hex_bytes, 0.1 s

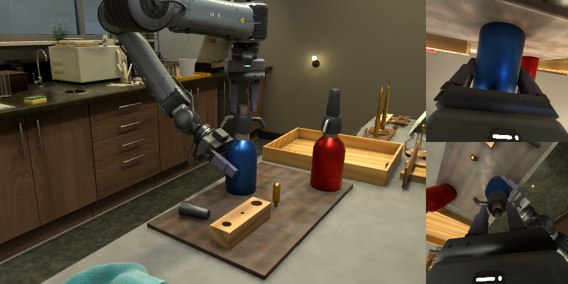R 80 187 925, 0 100 0, -98 0 -17, 41. L 79 350 924, 73 47 -50, 57 -1 82, 87. Base. Camera 432, 0 29 96, 100 0 0

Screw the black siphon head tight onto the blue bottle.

8027F87FD7EF80E54A9098008008008008008002C7800800800
